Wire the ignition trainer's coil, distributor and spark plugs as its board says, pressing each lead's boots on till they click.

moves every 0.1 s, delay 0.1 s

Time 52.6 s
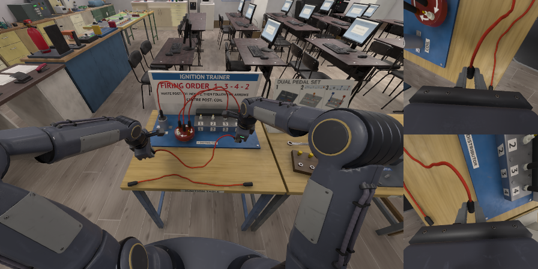C546 R542636382492596525524477594016e565547297 L446638359507594532526529408016e421542276 E505545

R475492531507509516500 L515490523507489484500
R475492531507508516500 L515491523507488484500
R476492531506508515500e504513516 L514491523507488484500e492507509
R475492532507509516500 L515491524507489484500
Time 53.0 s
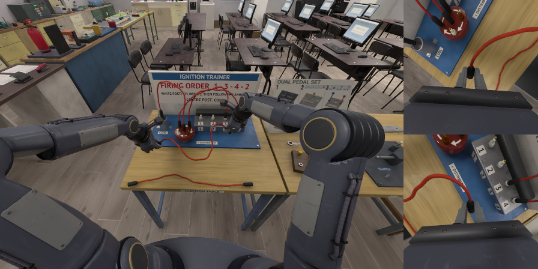C546 R531633394475590535541477588016e565551303 L452634369521587544547530417016e420544278 E505545

R475492532507509516500 L515492524507489484500
R475492531507509516500 L514493524506489484500
R476493531507509516500 L514493524507489484500
R476493531507509515500 L514493524507489484500
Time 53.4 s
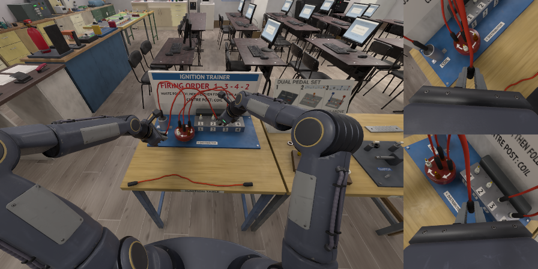C546 R520630408461579546556481580016e565557309 L457631379532577556566525429016e416547282 E505545

R476493531506509515500 L514494524507489484500
R477494531506508516500 L513496524507489484500
R477495532507509516500 L513498525507489484500
R478498532507509516500 L513501524507489484500
